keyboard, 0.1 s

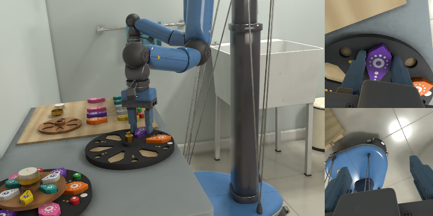R -152 328 1831, 0 100 0, 14 0 99, 94. L -85 376 1009, 0 100 0, 94 0 -33, 41. Base. Camera 1207, -2 30 95, 100 6 0

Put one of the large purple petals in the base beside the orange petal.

L> z13
